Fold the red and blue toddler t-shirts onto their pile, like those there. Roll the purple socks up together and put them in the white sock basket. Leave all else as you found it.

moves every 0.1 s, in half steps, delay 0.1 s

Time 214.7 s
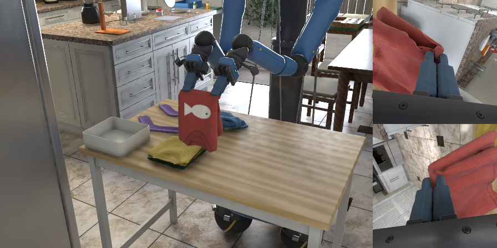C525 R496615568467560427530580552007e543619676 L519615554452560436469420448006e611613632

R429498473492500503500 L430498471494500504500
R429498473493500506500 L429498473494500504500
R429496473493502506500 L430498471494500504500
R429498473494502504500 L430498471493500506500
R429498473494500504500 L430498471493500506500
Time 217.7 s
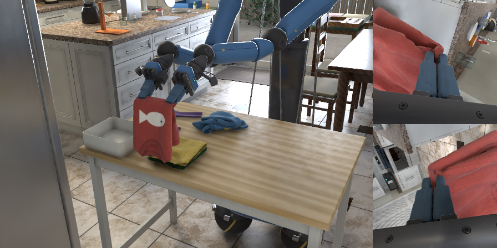C525 R460615554464550421525586544007e526608663 L484615540449550430474413457006e584583620

hold
hold
hold
hold
hold
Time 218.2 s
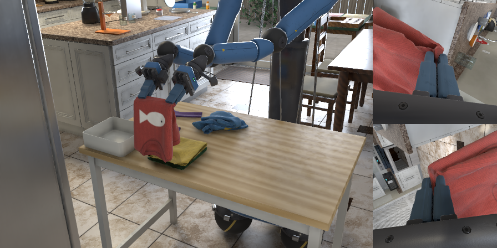C525 R460615554464550421525586544007e526608663 L484615540449550430474413457006e584583620

hold
hold
hold
hold
hold
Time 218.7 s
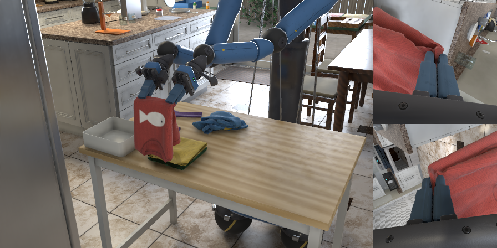C525 R460615554464550421525586543007e526608663 L484615540449550430474413457006e584583620

R500502500 L502504501
R500514500e500516500 L502516501e500516500
R499532502e500534500 L500532500e500532500
R499546502e501544503 L500544500e500542500
R500550500e501544503 L499548497e500540500
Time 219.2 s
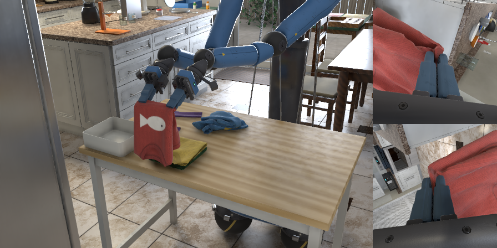C525 R460621554464550421525586543007e526614664 L484621540449550430474413457006e584589620

R500546500e502542501 L500546500e500540500
R500540500e500540500 L502540501e500540500
R500536500e500538500 L502536501e500540500
R502534501e500540500 L502534501e500540500
R502526501e499538497 L500526500e500540500
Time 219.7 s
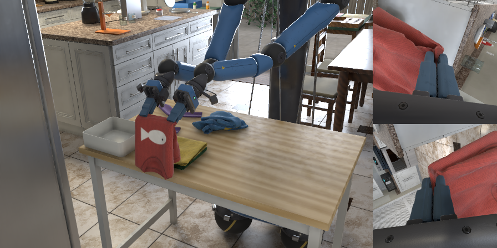C525 R460633554464550421525586543007e526625664 L484633540449550430474413457006e584600620

Re499524497 L500512500e500526500
hold
R499496502
hold
hold
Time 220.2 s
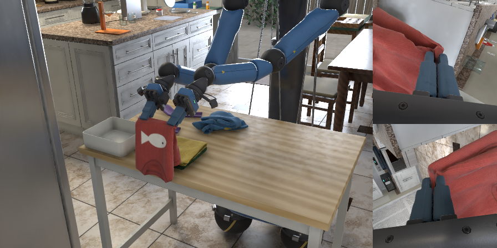C525 R460635554464550421525586543007e525628663 L484634540449550430474413457006e584603620

hold
hold
hold
hold
R505508509 L505508509
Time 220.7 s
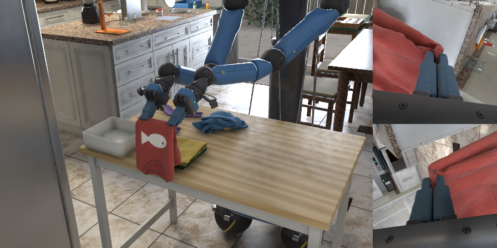C525 R460635554464550421525586544007e525628663 L484635540449550430474413457006e584603620

R510516517 L510516517
R512518523 L514520524
R513518525 L513516525
R514516528 L516518529
R517518530 L517518530
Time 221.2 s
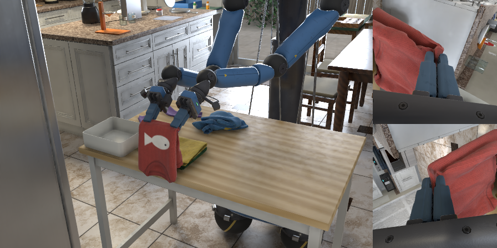C525 R463639560464550421525586544007e528631668 L487639545449550430474413457006e587609623

R518516532 L518516532
R520516533 L520516533
R520516533 L520516533
R520518533 L520516533
R520518533 L520516533
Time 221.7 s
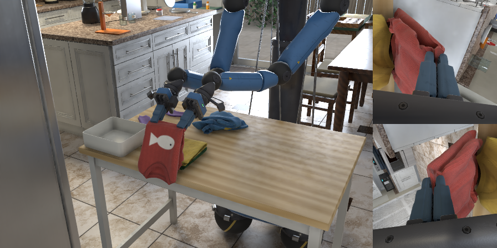C525 R468644568464550421525586543007e534637676 L492644554449550430474413457006e593619629

R518518532 L519518530
R517516530 L517518530
R517518530 L517518530
R517518530 L517518530
R517518530 L517518530
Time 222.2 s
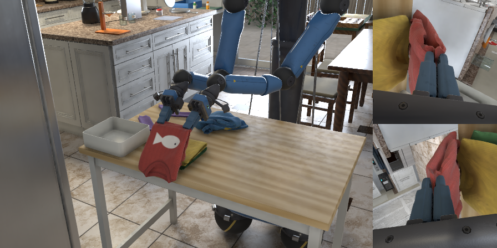C525 R473649577464550421525586544007e539642684 L497649563449550430474413457006e600627635

R516518529 L518518528
R516518527 L516518527
R516520527 L515518526
R515518526501500498500 L516520527503500499500
R515518526 L515518526
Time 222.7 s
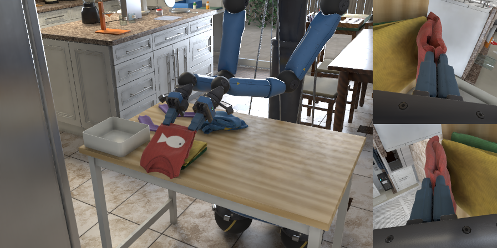C525 R478654585464550421525586544007e545644692 L502654570449550430474414457006e605632640

R515520526503500499500 L515520526
R513520525 L515520524503500499500
R514520524503500499500 L515520524
R514520524 L514518524501500498500
R514518524503500499500 L514520524501500498500
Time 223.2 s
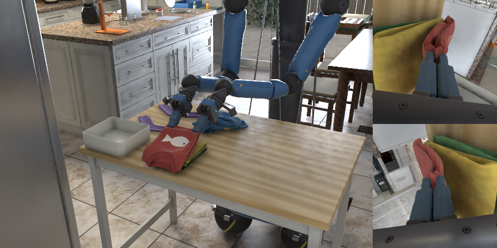C525 R482660591465552422526585545007e549646698 L506659577449552431473415455006e610635643

R514518524 L513518521503500499500
R514520522503500499500 L514520522503500499500
R513520521503500497500 L513520521503500499500
R513518521 L513518521503500497500
R513518521503500499500 L513520521
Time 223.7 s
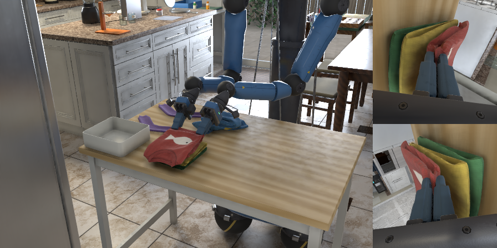C525 R486666598465555424528584547007e554647705 L510665584450555433472416453006e615638646

R512518518503500499500 L511518520503500499500
R506510511 L506510511
hold
R500500500
hold
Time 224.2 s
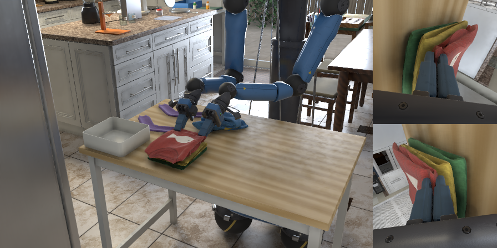C525 R487668601466556424528583548007e556647707 L511668586450556433472417452006e617639648

hold
hold
hold
R502498501
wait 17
R503504503 L503504503
R504508506500500500503 L504508506500500500504
R501504503 L503504503
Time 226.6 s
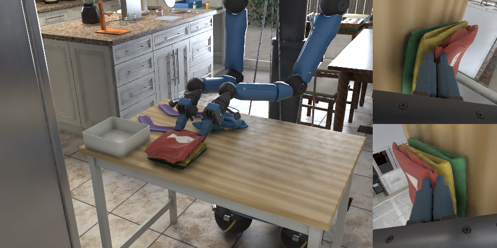C525 R488669601466556424528583548007e557647708 L511669587450556433471417452006e617639648

R498498499500500500512 L500496500500500500513
R499494497 L497492497
R497492497500500500510 L497492497500500500514
R497492497 L498492495
R497492497 L498494495
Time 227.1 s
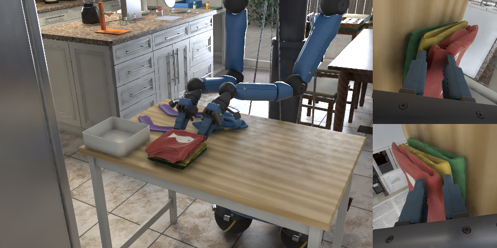C525 R487668601466556424528583548029e556647708 L511668587450556433471417452028e617639648

R499494497 L499496497
R502498501 L501498503
R507498514 L510496513
R513496525 L518496523
R515494531 L521496527
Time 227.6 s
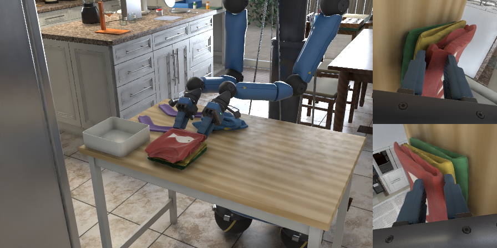C525 R488667601466556424528583548029e557647708 L511667587450556433471417452028e618639648

R514494533 L518494528
R510484526 L515484524
R508472521 L513472519
R509466519 L512468516
R509466519 L512466516
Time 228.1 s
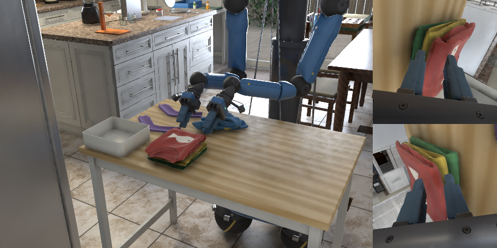C525 R491663609466556424528583548029e561647714 L516663594450556433471417452028e623642651

R509466519 L514464517
R510468517 L513468515
R506480511 L507480510
hold
hold
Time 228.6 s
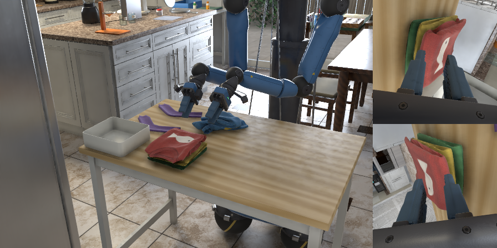C525 R493655614466556424528583548029e563646716 L520655598450556434471417452028e625642652

hold
hold
hold
R500496500 L502496501
R500486500e498488499 L500488500e500488500
R500474500e498472499 L500474500e500472500
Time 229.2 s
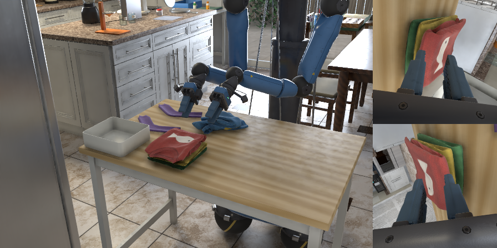C525 R493655614466556424528583548029e563646716 L519655598450556433471417452028e624642652

R500462500e498462499 L500460500e498460499
R500452500e497460497 L502452501e498458499
R500448500e497460497 L500450500e496458498
R502454501e498460499 L500454500e498458499
R500460500e500460500 L500460500e500460500
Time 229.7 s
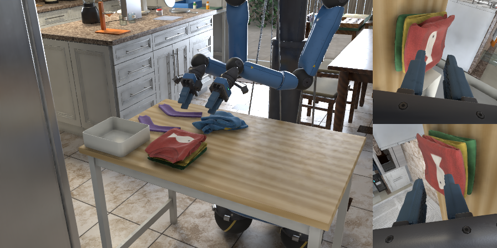C525 R493644613466556424528583548029e563637715 L519644598450556433471417452028e624633652

R500462500e500460500 L500462500e500460500
R500460500e500460500 L500460500e500460500
R500460500e500460500 L500460500e500460500
R500462500e500460500 L502462501e500460500
R500462500e500460500 L502462501e500460500
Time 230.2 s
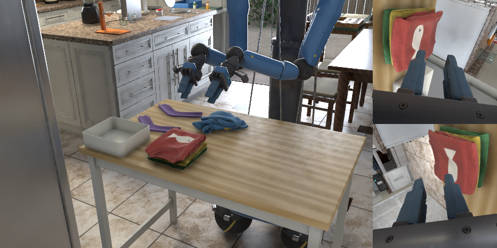C525 R493632613466556424528583548029e563624715 L519632598450556433471417452028e624619652

R502458501e500460500 L500458500e498460499
R502460501e500460500 L500460500e498460499
R500464500e500460500 L500464500e500460500
R500472500e501460503 L500472500e502460501
R499484502e501472503 L500484500e502474501
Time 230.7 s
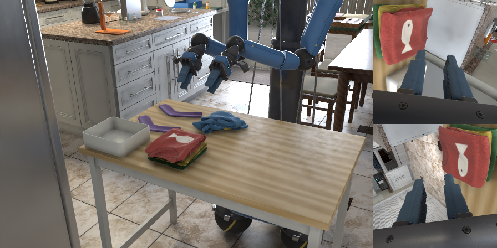C525 R493622613466556424528583548029e563615715 L519622598450556433471417452028e624611652

hold
hold
hold
hold
hold
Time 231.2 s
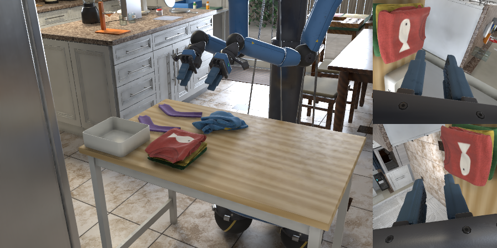C525 R493620614466556424528583548029e563611716 L519620598450556433471417452028e625607652

R497500512499506487500 L519500502507494503500
R494504524501512474500 L539502502517490506500
R494506528500516470500 L548504501521490507500
R494508528498516471500 L546506501520490509500
R494508528498514471500 L543506502518488508500
